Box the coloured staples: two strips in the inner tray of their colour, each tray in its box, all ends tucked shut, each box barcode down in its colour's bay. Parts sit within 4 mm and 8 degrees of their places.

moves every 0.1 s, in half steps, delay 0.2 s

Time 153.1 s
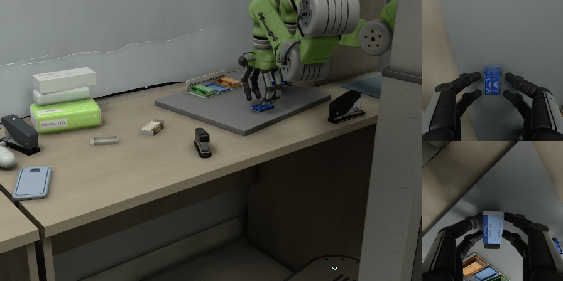C523 R554635709495600499519500402032t518478646i518525646m482523646r482476646e616590661 L535637665500600500436500577041t518529646i518472647m482472647r482528647e554588591

R455472484501430496500
R470480488502450498500
R483486492502470500500
R493492495502484500500
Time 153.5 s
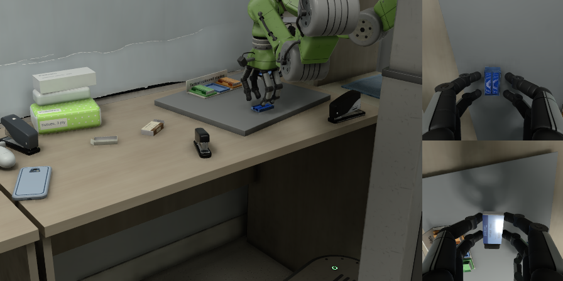C523 R544629706500600499566499425032t518478646i518525646m482523646r482476646e608584665 L535636665500600500436500577041t518529646i518472647m482472647r482528647e553588591

R497498496
R500500498500498500500
hold
hold
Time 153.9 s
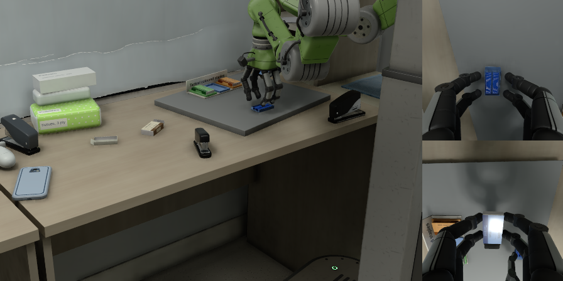C523 R543627705500600500574500433032t518478646i518525646m482523646r482476646e606583665 L535636665500600500436500577041t518529646i518472647m482472647r482528647e554588591

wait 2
L502504500
L502508500
L502512498
L502516498
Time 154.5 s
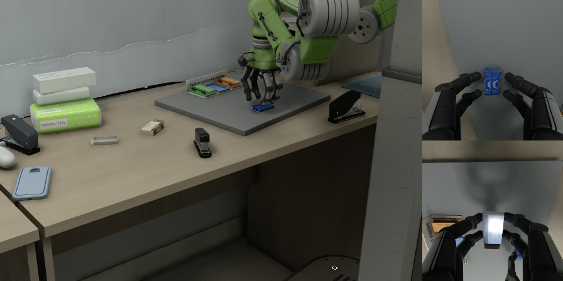C523 R543627706500600500574500433032t518478646i518525646m482523646r482476646e606583665 L535637665500600500436500577041t518529646i518472647m482472647r482528647e553588591

L502518500
L502516500
L502512498
L502508498
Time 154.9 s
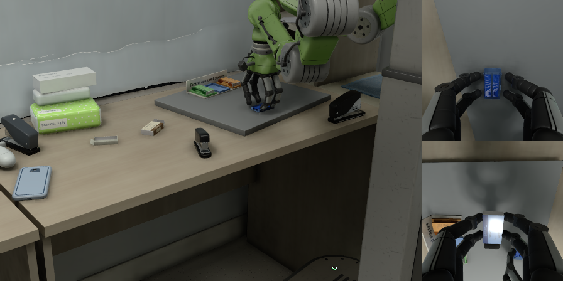C523 R543627706500600500574500433032t518478646i518525646m482523646r482476646e606583665 L535640665500600500436500577041t518529646i518472647m482472647r482528647e554589591

hold
hold
Lt500496500i500505500m500505500r500495500
hold
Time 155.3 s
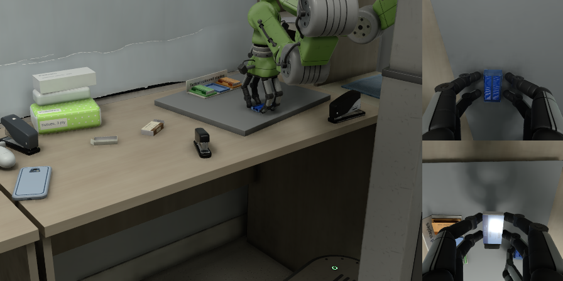C523 R543627705500600500574500433032t518478646i518525646m482523646r482476646e606583665 L535642665500600500436500577041t518529646i518472646m482471647r482528647e554590591

Lt500496500m500505500r500495500
Lt500496500i500505500m500505500r500495500
Lt500498500i500503499m500503499r500496499
Lt500495499i500508498m500508498r500491498
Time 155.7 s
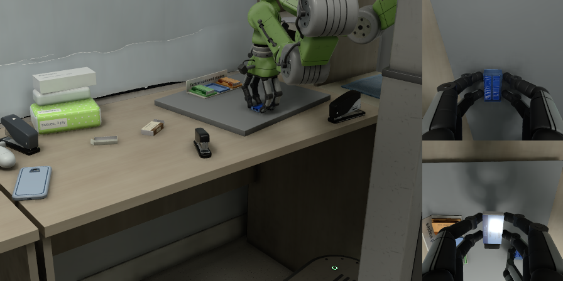C523 R543628706500600500574500433032t518478646i518525646m482523646r482476646e606583665 L535642665500600500436500577033t518524646i518475647m482476647r482525647e554590591

L500502498t500492497i500513496m500513496r500487496
Li500513496r500487496
hold
hold
Li500511497
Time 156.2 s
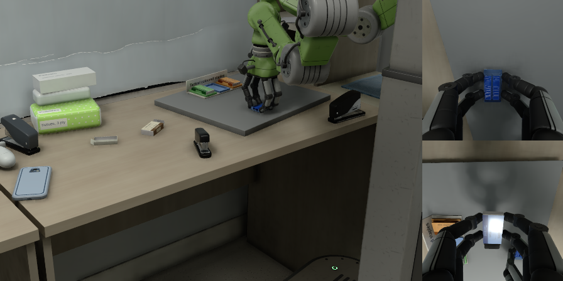C523 R543628706500600500574500433032t518478646i518525646m482523646r482476646e606583665 L535642665500600500436500577029t518522646i518478646m482478646r482523646e554590591

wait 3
L502496498
L502490498
L496478501
L490466501500498500500
R497496494 L479456505500494500500
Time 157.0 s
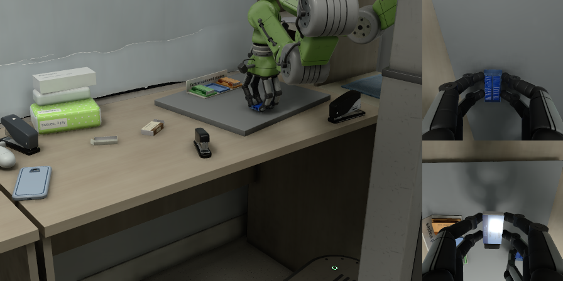C523 R543628706500600500574500433032t518478646i518525646m482523646r482476646e606583665 L535641665500600500436500577028t518522646i518478646m482479646r482522646e554590591

R492494485498500502500 L463448510500492500500
R481490470 L450444516500490500500
R473484456497500505500 L440442517500488500500
R466480448495500505500 L440444517500488500500
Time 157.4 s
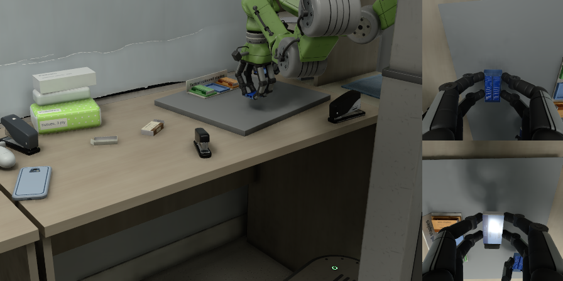C523 R541627704499600499574500433032t518478646i518525646m482523646r482476646e606582665 L529631667500600501433500574028t518522646i518478646m482479646r482522646e552587594

R466482447495500505500 L449452514502490500500
R471484454495500505500 L463464512502492500500
R481488468 L477478506
R489492483 L488486504500498500500
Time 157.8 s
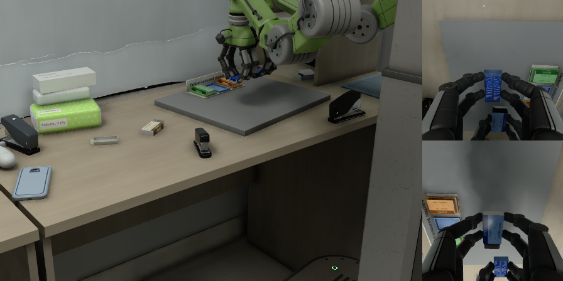C523 R534623693497600496574500433032t518478646i518525646m482523646r482476646e604582664 L517621670501600501427500568028t518522646i518479646m482479646r482522646e547581601

L496494501
hold
Ri500488497
hold
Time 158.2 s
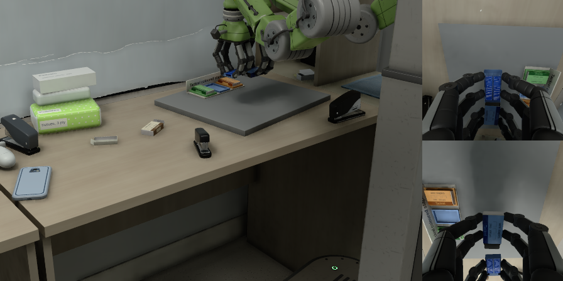C523 R532622690496600495574500433032t518478646i518525646m482523646r482476646e603582663 L515618671501600501426500567028t518522646i518479646m482479646r482522646e546579604

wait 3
L501498506500506500500
L502500512500512498500
L508500515502510498500
L514500512
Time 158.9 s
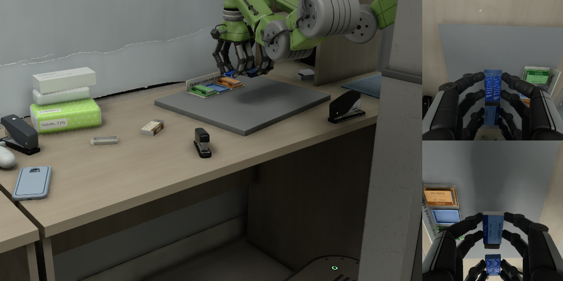C523 R532622690496600495574500433032t518478646i518525646m482523646r482476646e603582663 L515618671501600501427500568028t518522646i518479646m482479646r482522646e545579604

R502498498 L514502510500502500500
L509504509
L505506503
L502506498
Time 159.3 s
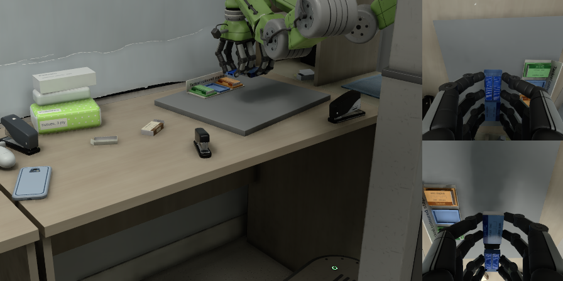C523 R532622690496600495574500433032t518478646i518525646m482523646r482476646e603582663 L517619675502600501430501572028t518522646i518479646m482479646r482522646e545578606

L499506496
L497506494
L497506494
L499506496
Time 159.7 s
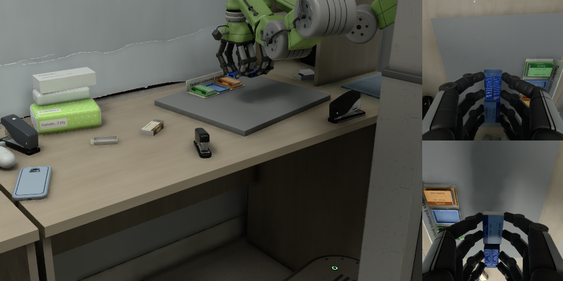C523 R532622690496600495574500433032t518478646i518525646m482523646r482476646e603582663 L517620675502600501430501572028t518522646i518479646m482479646r482522646e545579606

L500506498
L502504500
L504502501
L509500505
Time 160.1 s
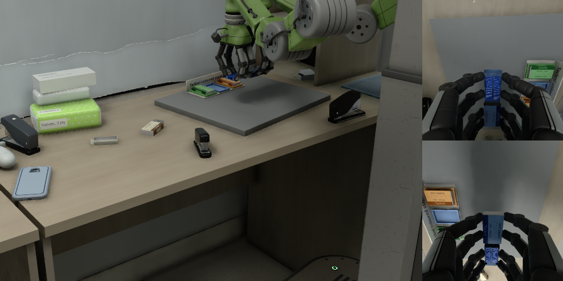C523 R532622690496600495574500433032t518478646i518525646m482523646r482476646e603582663 L517622674502600501430501572028t518522646i518479646m482479646r482522646e545580606

L511502508504500497500
L512502510505500495500
L511500508
L511500508504500497500
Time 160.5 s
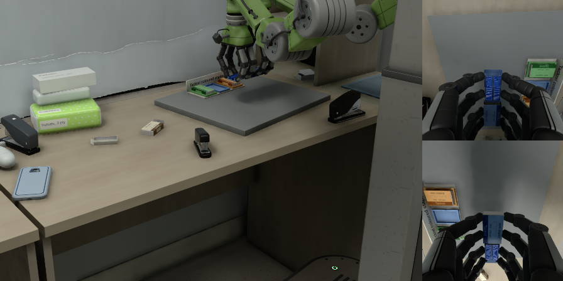C523 R532622690496600495574500433032t518478646i518525646m482523646r482476646e603582663 L518622676503600502430501572028t518522646i518479646m482479646r482522646e545581606

L514500510504500497500
L511500508503500495500
L507500505
hold
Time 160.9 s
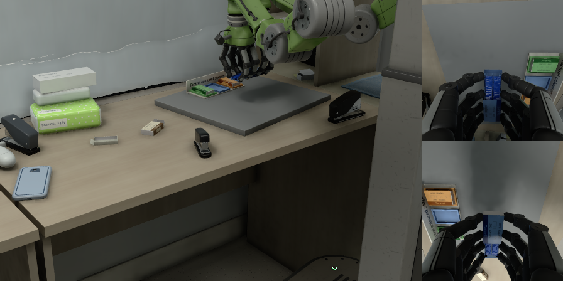C523 R532622690496600495574500433032t518478646i518525646m482523646r482476646e603582663 L520623678505600505430500572028t518522646i518479646m482479646r482522646e545582607

hold
hold
Lt500495499i500508498m500508498r500492498
Lt500498499i500503499m500503499r500497499
Lt500501500i500499500m500499500r500501500
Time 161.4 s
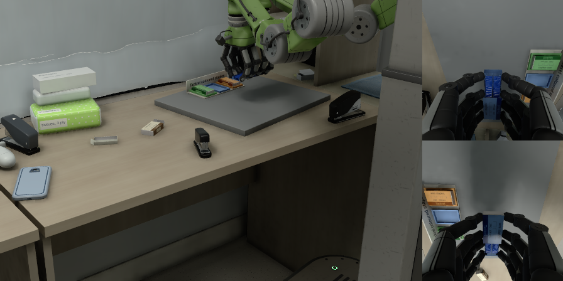C523 R532622690496600495574500433032t519478646i518525646m482523646r482476646e603582663 L521623679507600505430501572028t518522646i518479646m482479646r482522646e545582607

Lt500501500i500499500m500499500r500501500
Lt500502500i500498500m500498500r500502500
Lt500502500i500498500r500502500
hold
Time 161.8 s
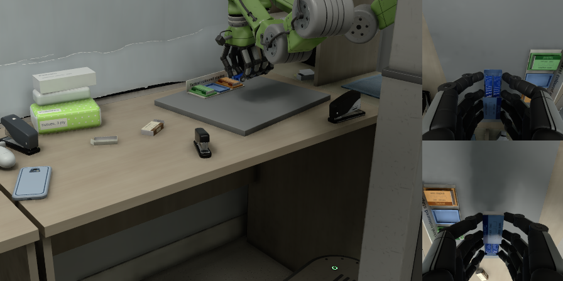C523 R532622690496600495574500433032t519478646i518525646m482523646r482476646e603582663 L521623679507600505430501572031t518524646i518477646m482477646r482524646e545582607

Lm500499500
Ri500489498r500514496
L502498498
L502496498
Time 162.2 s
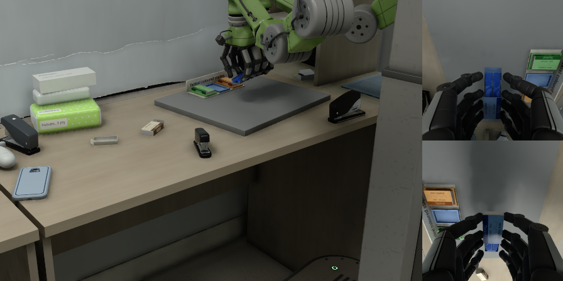C523 R532622690496600495574500433032t519478646i518525646m482523646r482476646e603582663 L521623679507600505430501572035t518525646i518475646m482475646r482526646e545582607

L499492496502500500500i500499500m500499500
L495490493504500497500t500501500i500498500m500498500r500501500
L485492484507500493500
L476496473511498490500
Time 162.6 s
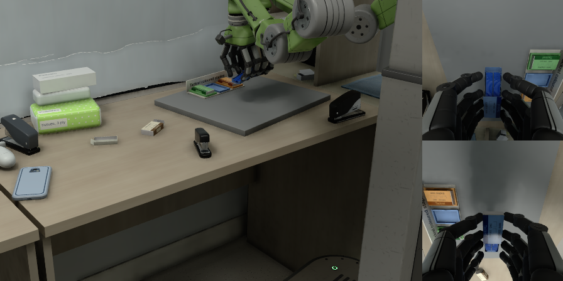C523 R532622690496600495574500433032t519478646i518526647m482523647r482476646e603582663 L521622679507600506430501572035t518526646i518474646m482475646r482526646e545582607

L469500466514498486500t500501500m500499500r500501500
L466502465516498485500
L473504472512500488500
L483502482507500493500t500500501
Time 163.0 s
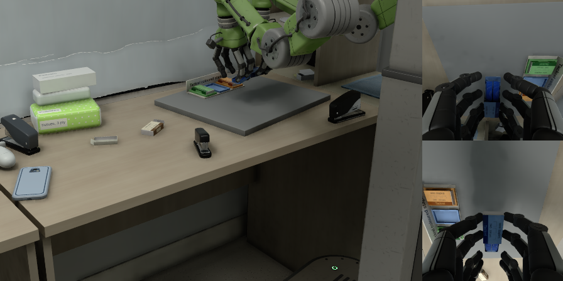C523 R532622690495600495574500433032t519478646i518526647m482523647r482476646e603582663 L516621673516598515430501571038t518527646i518473646m482473646r482527646e544583602

L493502491
L499500496
L502500498500500500500
L502498500
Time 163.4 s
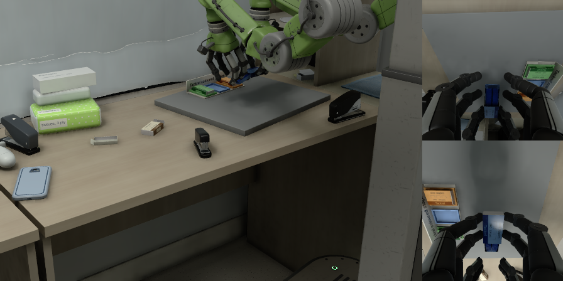C523 R532622690496600495574500433032t519478646i518526647m482523647r482476646e603582663 L512622670520596520430500571038t518527647i518473646m482473646r482527646e543584599

L500500498502500500500t500497499i500502500m500502500r500498500
L495504491505500495500t500494499i500504500m500504500r500496500
L487508484507500493500t500495500m500504500
L488510486505500495500t500496500i500504500m500504500r500496500
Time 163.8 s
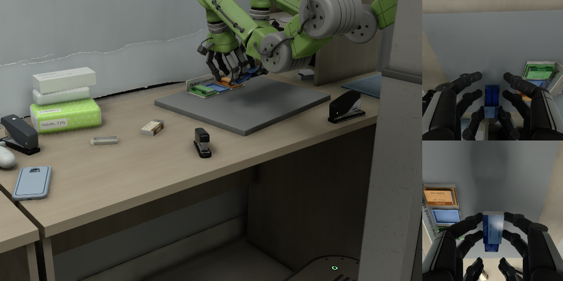C523 R532622690496600495574500433032t519478646i518526647m482523647r482476646e603582663 L512622670521596521430500571035t518525646i518474646m482474646r482526646e543585598

L493512491t500496500i500504500m500504500r500496500
L497514494t500496500i500504500m500504500r500496500
L499514496t500496500i500504500m500504500r500496500
L500514498t500496500i500504500m500504500r500496500
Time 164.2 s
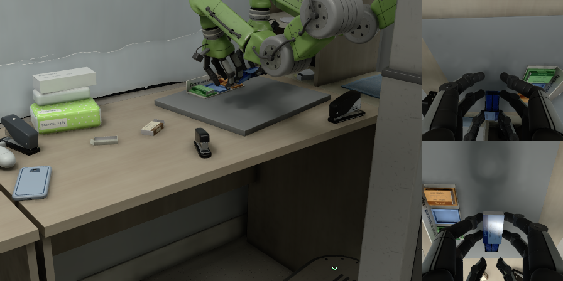C523 R532622690496600495574500433032t519478646i518526647m482523647r482476646e603582663 L510625668524594523430500571024t518519646i518479646m482479646r482521646e543586597

L502512498t500496500i500504500m500504500r500496500
L502510500t500496500i500504500m500504500r500496500
L502508500t500496500i500504500m500504500r500496500
L504504501t500496500i500504500m500504500r500496500
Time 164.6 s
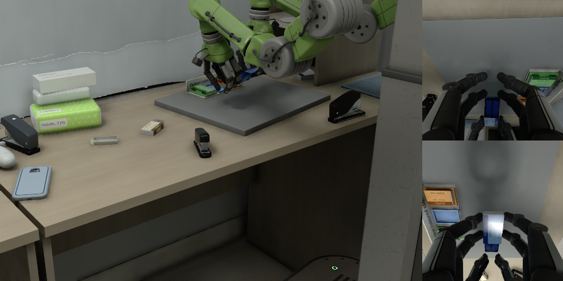C523 R532622690496600495574500433032t519478646i518526647m482523647r482476646e603582663 L510628667524594523430500571014t518514646i518484646m482483646r482517646e544587596

L507500503i500504500m500504500r500496500
L509498507i500504500m500504500r500496500
L511498508t500498499i500503499m500504499r500496499
L511498508t500500501i500501500m500501500r500499500
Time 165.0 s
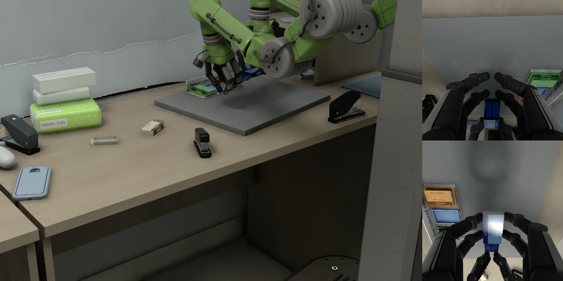C523 R532622690496600495574500433032t519478646i518526647m482523647r482476646e603582663 L510629668524594523430500571005t518510646i518488646m482488646r482512646e544587596

L509496509t500499499i500502499m500502499r500498499
L509494507t500496498i500507497m500507497r500493497
L509494505t500499500i500499500m500500501r500500501
L509492507t500498499i500502499m500503499r500497499
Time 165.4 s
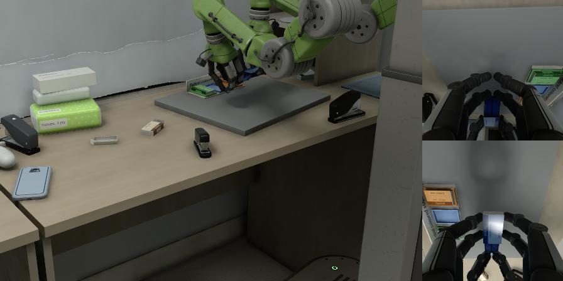C523 R532622690496600495574500433032t519478646i518526647m482523647r482476646e603582663 L512628670524594523430500571001t518508646i518491645m482491646r482509645e544588597

L512488510t500495498i500507498m500507497r500493497
L516486514t500502501i500499502m500498501r500502501
L518486515
L518486515
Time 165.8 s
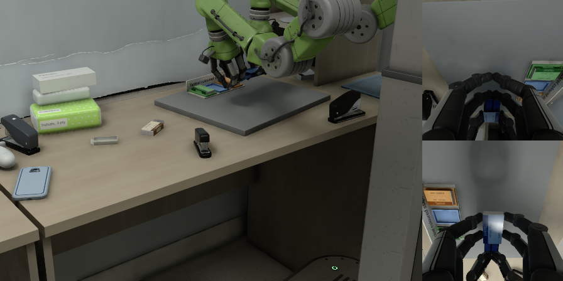C523 R532622690496600495574500433032t519478646i518526647m482523647r482476646e603582663 L514626672524594523430500571000t518506645i518493645m482494645r482506645e544587597

L518488513
L516492514
L516496514
L514500510
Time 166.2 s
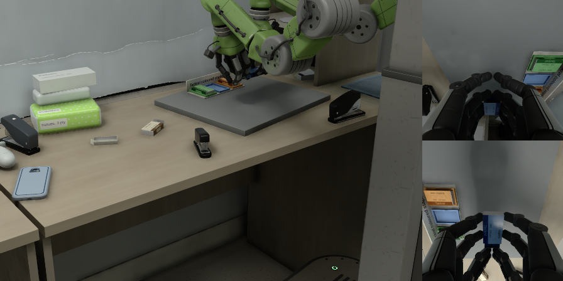C523 R532622690496600495574500433032t519478646i518526647m482523647r482476646e603582663 L518624676523594523430500571002t518509646i518491647m482491646r482509646e544587599

L511500508
L507500507
L505500503
L504498501
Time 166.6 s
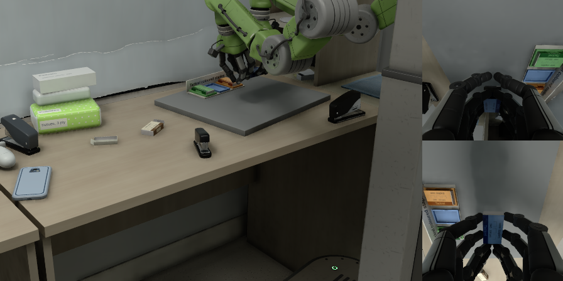C523 R532622690496600495574500433032t519478646i518526647m482523647r482476646e603582663 L520624678524594523430500571002t518509646i518491647m482491646r482509646e544587600

L502498500
L499494496497500505500
L497492494493500507500
L495496493
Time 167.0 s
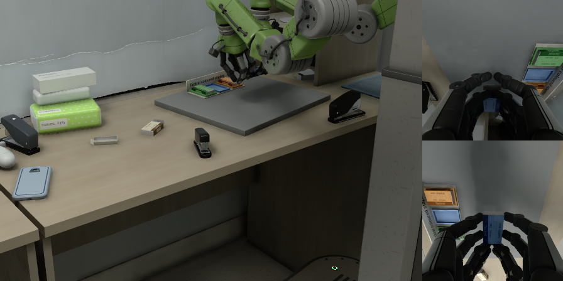C523 R532622690496600495574500433032t519478646i518526647m482523647r482476646e603582663 L521624678523594523430500571002t518509646i518491647m482491646r482509646e544587601

L495504493
L493506491
L492504489502500498500
L490500487504500497500
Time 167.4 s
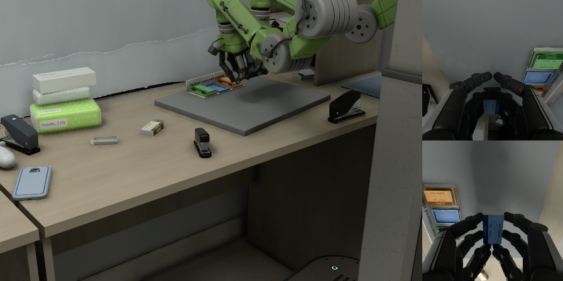C523 R532622690496600495574500433032t519478646i518526647m482523647r482476646e603582663 L519624677521596520430500571002t518509646i518491647m482491646r482509646e544586601

L490498487504500497500
L490498487504500497500
L492500489504500497500
L495504495
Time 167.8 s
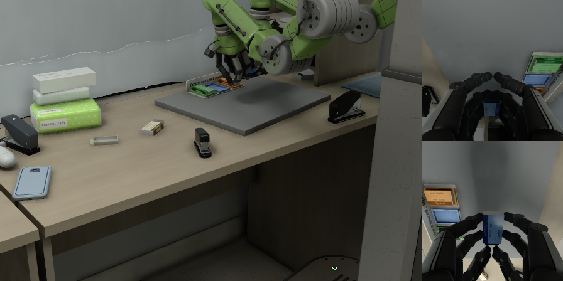C523 R532622690496600495574500433032t519478646i518526647m482523647r482476646e603582663 L517624675523595522430500571002t518509646i518491647m482491646r482509646e544586599

hold
L502504498
hold
hold
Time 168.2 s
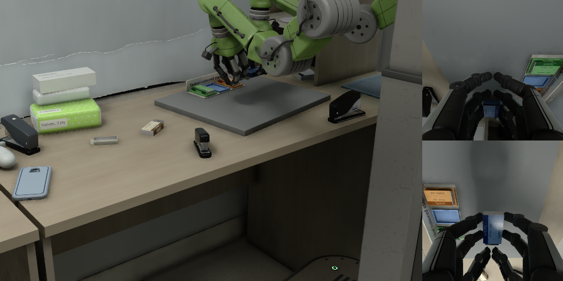C523 R532622690496600495574500433032t519478646i518526647m482523647r482476646e603582663 L516625674523594524430500571002t518509646i518491647m482491646r482509646e544587599

hold
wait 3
L502500502503506508500
L505502503507510517500
L507502503509514521500
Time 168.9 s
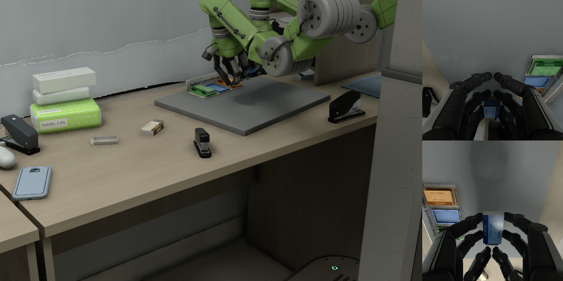C523 R532622690496600495574500433032t519478646i518526647m482523647r482476646e603582663 L516625674523594524430500571002t518509646i518491647m482491646r482509646e544587598

L507500503513516520500
L507498503518514513500
L506498501524510509500
L506496499525502506500
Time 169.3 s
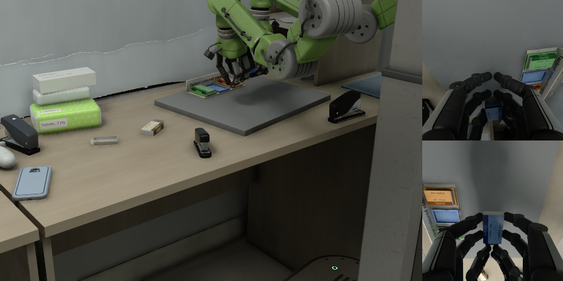C523 R532622690496600495574500433032t519478646i518526647m482523647r482476646e603582663 L516626675513595528438486577002t518509646i518491647m482491646r482509646e548589595

Rt500509497i500488497r500514495 L506496499525496506500
L506492501519494507500
L506492501511498508500
L505490503501506508500
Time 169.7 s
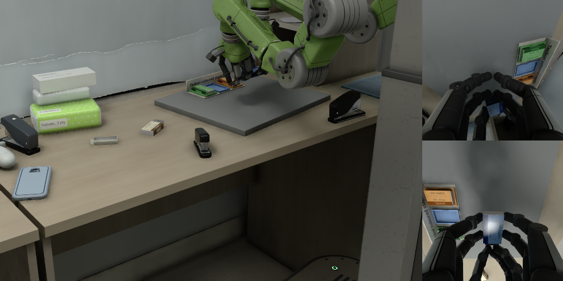C523 R532622690496600495574500433032t519478646i518526647m482523647r482476646e603582663 L517625676509590543441470575002t518509646i518491647m482491646r482509646e552592587

L503488506493514507500
L501488510485522506500
L502488514479528507500
L504488514477530509500
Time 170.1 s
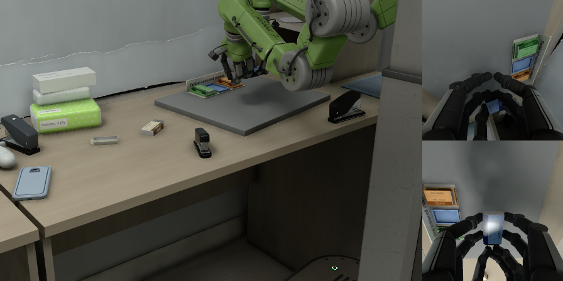C523 R532622690496600495574500433032t519478646i518526647m482523647r482476646e603582663 L518623677506589545446465576002t518509646i518491647m482491646r482509646e553592586

L504488514477528509500
L505490509479518511500
L507490507487506510500
L508492501497492509500
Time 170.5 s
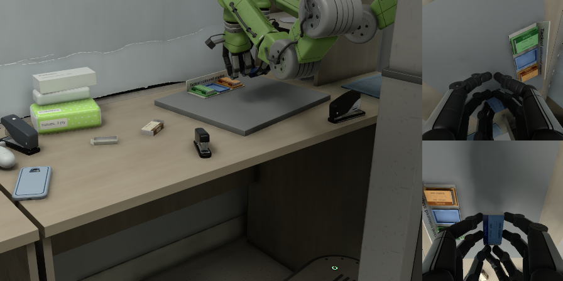C523 R532622690496600495574500433032t519478646i518526647m482523647r482476646e603582663 L518621679508595529465475590002t518509646i518491647m482491647r482509646e548587597

L510494497507480505500
L509498493514472500500
L507500491518470497500
L504502489516468498500
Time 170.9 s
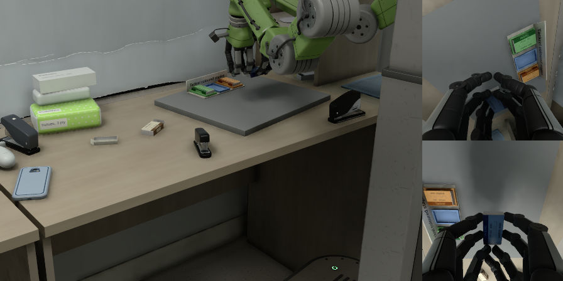C523 R532622690496600495574500433032t519478646i518526647m482523647r482476646e603582663 L520620680501597526463476590002t518509646i518491647m482491647r482509646e549587598

L504504489511468494500
L503506491500472490500
L499508496488478486500
L498508498477488483500
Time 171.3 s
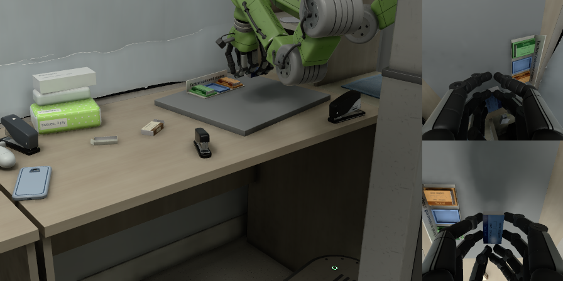C523 R532622690496600495574500433032t519478646i518526647m482523647r482476646e603582663 L520620678496593536443468576002t518509646i518491647m482491647r482509646e552590591

L496506501471494482500
L496504503471496484500
L499502504474494486500
L505500505482496491500
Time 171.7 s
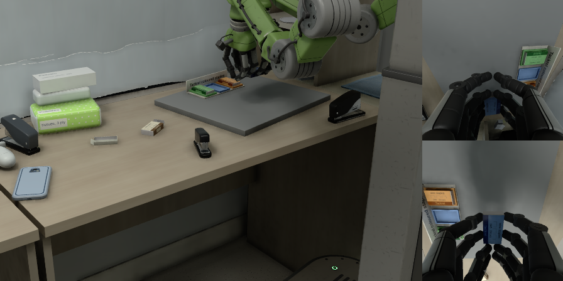C523 R532622690496600495574500433032t519478646i518526647m482523647r482476646e603582663 L520622677504597522432486572002t518509646i518491647m482491647r482509646e548587598

L507500505
L506500501
hold
L497496494
